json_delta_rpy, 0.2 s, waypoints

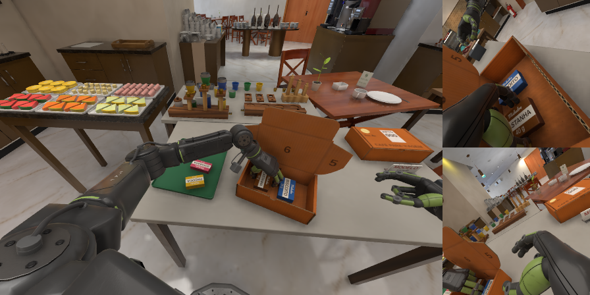R 529 -270 953, 2 95 -31, 100 -2 1, 52, tips 15 13 124, 24 81 125, 6 80 125, -10 40 66, -21 39 59. L 515 46 824, 17 1 -99, -3 100 0, 65, tips 16 -6 124, 24 -86 125, 7 -87 126, -10 -41 61, -22 -40 56. Base. Head 25 42. Camera 98 34 1339, 67 31 -67, 42 -91 0

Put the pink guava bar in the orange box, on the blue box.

{"right": {"position": {"x": -0.1, "y": 0.1, "z": 0.0}, "rotation": {"roll": -0.1, "pitch": 0.0, "yaw": 0.0}, "grip": 0.54, "thumb": {"thumb_x": 0.1, "thumb_y": 0.7, "thumb_z": -0.1}, "index": {"index_x": 0.0, "index_y": 0.1, "index_z": 0.0}, "middle": {"middle_x": 0.0, "middle_y": 0.1, "middle_z": 0.0}, "ring": {"ring_x": -0.1, "ring_y": 0.0, "ring_z": -0.2}, "little": {"little_x": 0.3, "little_y": -0.1, "little_z": -0.1}}, "left": {"position": {"x": 0.0, "y": -0.2, "z": 19.2}, "grip": 0.67, "thumb": {"thumb_x": -1.0, "thumb_y": -0.9, "thumb_z": 0.0}, "index": {"index_x": 0.0, "index_y": -0.8, "index_z": 0.0}, "middle": {"middle_x": 0.0, "middle_y": -0.9, "middle_z": 0.0}, "ring": {"ring_x": 0.0, "ring_y": -0.7, "ring_z": 2.7}, "little": {"little_x": -0.1, "little_y": -0.2, "little_z": 2.3}}, "base": {"forward": -0.1, "left": -0.2, "turn_left": 0.0}, "head": {"pan": -0.1, "tilt": 0.0}}
